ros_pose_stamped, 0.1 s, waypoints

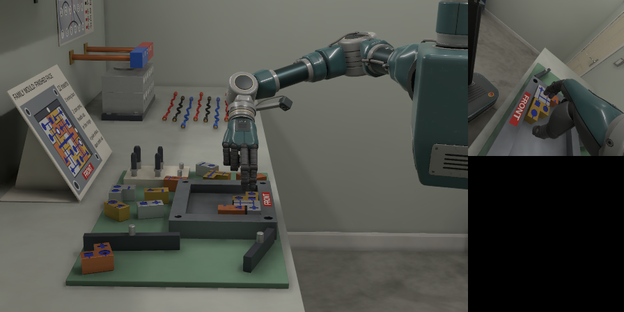R 438 -152 943, -5 18 -98, -23 95 19, 72, tips 15 4 125, 24 91 126, 6 91 126, -10 40 66, -21 39 60. Base. Camera 162 1100 1382, 23 -93 -29, -97 -24 2
pose: {position: {x: 0.4378, y: -0.1521, z: 0.9426}, orientation: {x: 0.119, y: -0.988, z: -0.092, w: 0.017}}
gripper: {position: 0.0724}
thumb: {thumb_x: 0.0153, thumb_y: 0.0036, thumb_z: 0.1245}
index: {index_x: 0.0239, index_y: 0.0910, index_z: 0.1256}
middle: {middle_x: 0.0063, middle_y: 0.0910, middle_z: 0.1256}
ring: {ring_x: -0.0096, ring_y: 0.0398, ring_z: 0.0659}
little: {little_x: -0.0211, little_y: 0.0387, little_z: 0.0596}
base: {forward: 0.0000, left: 0.0000, turn_left: 0.000}

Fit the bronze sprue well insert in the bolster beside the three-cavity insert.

pose: {position: {x: 0.5193, y: -0.2581, z: 0.9505}, orientation: {x: 0.027, y: -0.999, z: -0.034, w: 0.013}}
gripper: {position: 0.0755}
thumb: {thumb_x: 0.0154, thumb_y: 0.0019, thumb_z: 0.1244}
index: {index_x: 0.0238, index_y: 0.0917, index_z: 0.1255}
middle: {middle_x: 0.0063, middle_y: 0.0918, middle_z: 0.1255}
ring: {ring_x: -0.0096, ring_y: 0.0398, ring_z: 0.0658}
little: {little_x: -0.0209, little_y: 0.0386, little_z: 0.0596}
base: {forward: 0.0002, left: 0.0001, turn_left: 0.000}
